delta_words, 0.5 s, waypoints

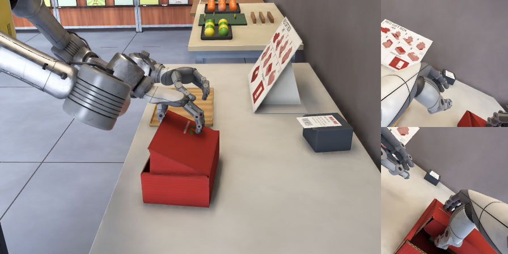R -38 516 1081, 23 97 -3, 97 -23 -11, 75, tips 12 8 134, 24 99 135, 6 100 135, -11 98 131. L 11 473 1237, 48 45 -75, -87 16 -46, 26, tips 15 -29 134, 25 -72 135, 7 -72 136, -11 -72 132. Base. Camera 627, -1 43 90, 100 3 0

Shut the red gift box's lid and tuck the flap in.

R left 22 up 4 away 5 tipaway 2 cw 2 tipleft 13 open 20t498486500i500513500m500508501r500512500 L right 71 up 10 near 14 tipaway 22 ccw 2 tipright 4 open 1t500500500i500500500m500500500r500500500 B500500500
